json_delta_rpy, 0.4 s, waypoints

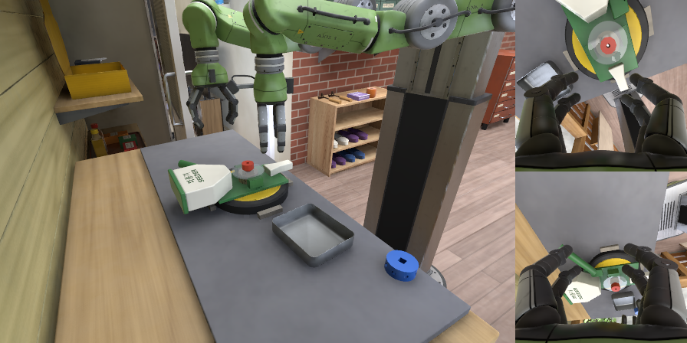R 561 -253 165, 3 11 -99, -96 29 0, 74, tips 18 -49 147, 18 41 147, -18 41 147, -18 -41 147. L 526 -43 165, -1 0 -100, -55 -83 0, 74, tips 18 49 147, 18 -41 147, -18 -41 147, -18 41 147. Base. Camera 893 444 411, -49 -73 -48, -82 57 -3

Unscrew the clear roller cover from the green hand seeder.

{"right": {"position": {"x": 91.5, "y": 12.8, "z": -13.6}, "rotation": {"roll": -1.6, "pitch": -7.3, "yaw": 36.8}, "grip": 0.37, "thumb": {"thumb_x": 0.0, "thumb_y": 15.8, "thumb_z": 0.0}, "index": {"index_x": 0.0, "index_y": -12.6, "index_z": 0.1}, "middle": {"middle_x": 0.0, "middle_y": -12.6, "middle_z": 0.1}, "ring": {"ring_x": 0.0, "ring_y": 12.6, "ring_z": 0.1}}, "left": {"position": {"x": 43.3, "y": -34.3, "z": 2.0}, "rotation": {"roll": -0.5, "pitch": -0.4, "yaw": -10.6}, "grip": 0.33, "thumb": {"thumb_x": 0.0, "thumb_y": -15.8, "thumb_z": 0.0}, "index": {"index_x": 0.0, "index_y": 20.1, "index_z": 0.1}, "middle": {"middle_x": 0.0, "middle_y": 20.1, "middle_z": 0.1}, "ring": {"ring_x": 0.0, "ring_y": -20.1, "ring_z": 0.1}}, "base": {"forward": -0.4, "left": 0.2, "turn_left": 0.0}}
